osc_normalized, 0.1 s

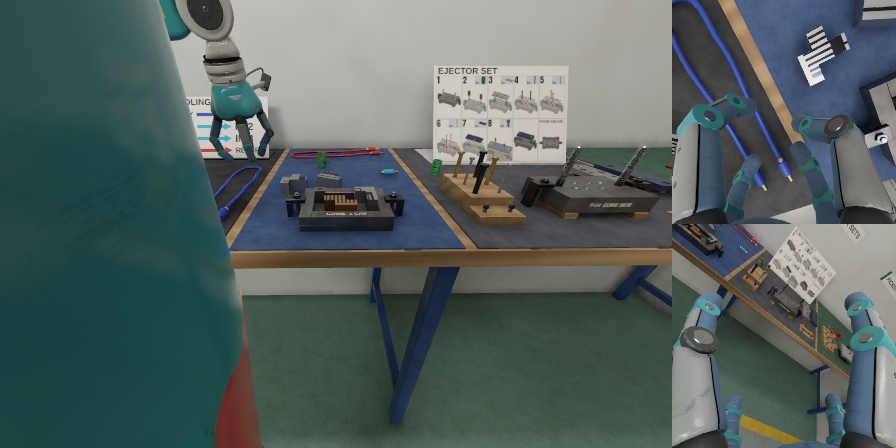R 369 -310 329, 53 78 -33, 82 -58 -5, 126, tips 0 -73 123, 72 0 123, 0 72 123, -72 0 123. L 229 569 103, 14 17 -98, 97 -24 9, 47, tips 0 18 123, 40 0 123, 0 -42 123, -18 0 123. Base. Head 58 32. Camera 123 76 229, 45 72 -53, 85 -53 0

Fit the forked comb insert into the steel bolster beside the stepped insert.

[0.000, 0.000, 0.000, 0.000, 0.000, 0.000, -1.00, 0.000, 0.000, 0.000, 0.000, 0.000, 0.000, 0.000, 0.000, 0.000, 0.000, 0.000, 0.000, -0.105, 0.075, -0.005, 0.010, 0.070, -0.229, 0.26, 0.000, 0.000, 0.000, 0.000, 0.000, 0.000, 0.000, 0.000, 0.000, 0.000, 0.000, 0.000, 0.000, 0.000, 0.000, 0.000, 0.000]
